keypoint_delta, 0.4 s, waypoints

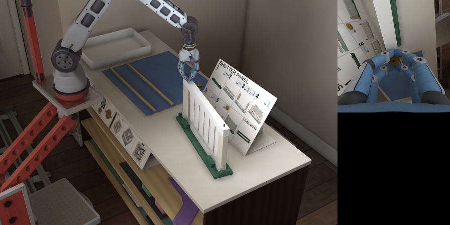R 87 1137 1871, 0 100 0, -98 0 -18, 0, tips 19 -5 147, 18 7 147, -18 7 146, -18 -5 145. Base. Camera 1404, 0 58 81, 100 0 0

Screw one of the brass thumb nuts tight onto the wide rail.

R500498500516500508484500492t500486500i500511500m500511501r500487501 B500500500
